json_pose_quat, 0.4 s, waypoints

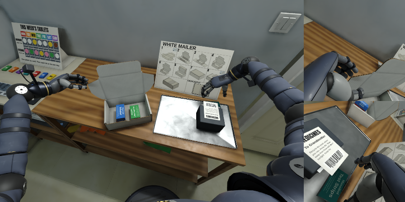R 522 -486 91, -2 -6 -100, 30 95 -6, 96, tips 15 -13 123, 22 106 124, 4 106 126, -13 107 121, -28 104 103. L 652 183 215, -4 -91 -42, -100 0 9, 36, tips 15 -21 124, 21 -72 125, 4 -72 125, -12 -73 121, -28 -75 109. Base. Head -14 50. Camera 124 -19 636, 62 -16 -77, -24 -97 0
{"right": {"position": [0.522, -0.486, 0.091], "rotation": [0.005, -0.153, -0.988, 0.030], "gripper": 0.096, "thumb": [0.015, -0.013, 0.123], "index": [0.022, 0.106, 0.124], "middle": [0.004, 0.106, 0.126], "ring": [-0.013, 0.107, 0.121], "little": [-0.028, 0.104, 0.103]}, "left": {"position": [0.652, 0.183, 0.215], "rotation": [0.406, 0.615, -0.577, 0.351], "gripper": 0.036, "thumb": [0.015, -0.021, 0.124], "index": [0.021, -0.072, 0.125], "middle": [0.004, -0.072, 0.125], "ring": [-0.012, -0.073, 0.121], "little": [-0.028, -0.075, 0.109]}, "base": [0.000, 0.000, 0.000], "head": [-0.246, 0.873]}

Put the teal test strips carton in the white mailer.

{"right": {"position": [0.521, -0.493, 0.085], "rotation": [0.005, -0.154, -0.987, 0.034]}, "left": {"index": [0.021, -0.073, 0.125]}, "head": [-0.245, 0.873]}
